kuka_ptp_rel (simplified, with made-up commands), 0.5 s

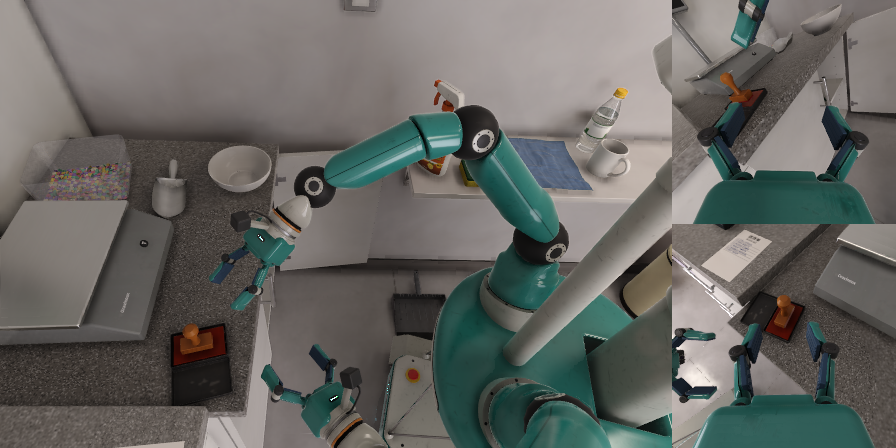R joints -25 42 78 32 24 119, 635 130 445, 46 69 -56, 83 -56 0, 58. L joints 26 24 138 114 66 -26, 508 187 362, 80 -60 -7, -57 -70 -44, 96. Torso joints 313. Camera 396 442 1048, 12 -64 -76, -97 -24 5

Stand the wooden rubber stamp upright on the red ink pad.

R: PTP_REL {A1 0.19, A2 -1.31, A3 1.14, A4 0.04, A5 0.21, A6 -0.15}
L: PTP_REL {A1 -0.01, A2 -0.04, A3 0.07, A4 0.02, A5 0.02, A6 -0.05}
